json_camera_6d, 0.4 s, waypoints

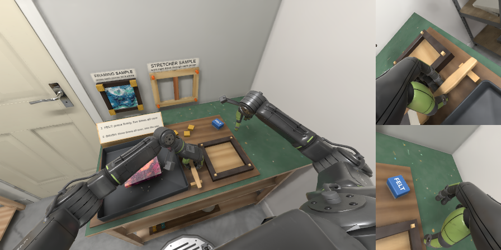R 248 -12 699, -1 71 71, 39 -65 65, 72, tips 15 3 124, 24 90 126, 6 90 126, -10 40 66, -22 39 59. L 23 186 632, 0 71 70, -100 5 -4, 14, tips 17 -32 124, 21 -63 125, 4 -59 125, -12 -56 121, -28 -58 109. Base. Camera 1429, 0 -71 -71
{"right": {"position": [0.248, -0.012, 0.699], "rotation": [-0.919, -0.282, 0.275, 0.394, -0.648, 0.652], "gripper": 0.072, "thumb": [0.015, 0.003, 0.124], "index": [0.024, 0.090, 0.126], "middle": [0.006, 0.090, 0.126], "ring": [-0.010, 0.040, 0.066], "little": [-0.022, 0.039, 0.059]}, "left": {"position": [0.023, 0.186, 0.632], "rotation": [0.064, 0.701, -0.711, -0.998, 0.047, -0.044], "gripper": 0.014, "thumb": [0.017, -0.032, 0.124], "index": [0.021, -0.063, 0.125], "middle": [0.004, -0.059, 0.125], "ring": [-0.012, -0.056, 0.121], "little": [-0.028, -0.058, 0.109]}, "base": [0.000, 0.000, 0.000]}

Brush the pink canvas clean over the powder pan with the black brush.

{"right": {"position": [0.247, -0.012, 0.699], "rotation": [-0.919, -0.282, 0.276, 0.394, -0.648, 0.652], "gripper": 0.072, "thumb": [0.015, 0.003, 0.124], "index": [0.024, 0.091, 0.125], "middle": [0.007, 0.091, 0.125], "ring": [-0.010, 0.041, 0.066], "little": [-0.021, 0.039, 0.059]}, "left": {"position": [0.022, 0.187, 0.631], "rotation": [0.073, 0.702, -0.709, -0.997, 0.053, -0.050], "gripper": 0.000, "thumb": [0.016, -0.066, 0.107], "index": [0.020, -0.041, 0.117], "middle": [0.005, -0.049, 0.120], "ring": [-0.012, -0.051, 0.119], "little": [-0.028, -0.057, 0.109]}, "base": [0.000, 0.000, 0.000]}
